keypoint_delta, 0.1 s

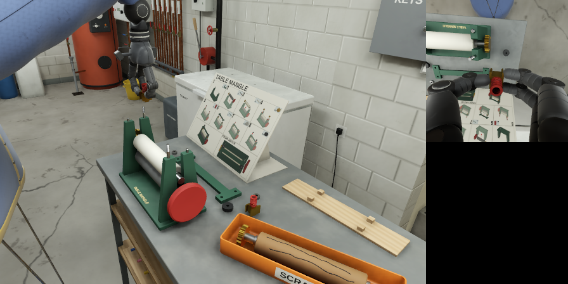R -222 325 978, 0 100 1, -57 -1 82, 21, tips 0 -24 158, 15 20 160, -15 20 160. Camera 581, 1 45 89, 100 -2 0

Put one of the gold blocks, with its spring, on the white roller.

R491479449489500511506500486t500506497i500494498m500494498
